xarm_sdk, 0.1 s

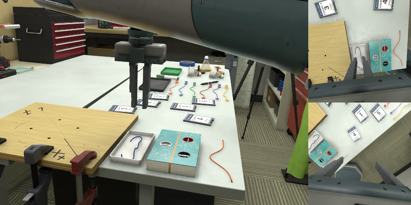R 656 -130 228, 0 0 -100, 0 -100 0, 128. L 705 209 129, 0 0 -100, -65 -76 0, 20. Camera 39 532 377, 83 -46 -32, -47 -88 4
right.set_servo_cartesian([656.3, -129.7, 228.0, 179.9, 0.1, 0.0])
right.set_gripper_position(850)
left.set_servo_cartesian([705.4, 208.7, 129.2, 180.0, -0.2, -40.9])
left.set_gripper_position(133)

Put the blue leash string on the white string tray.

finish()
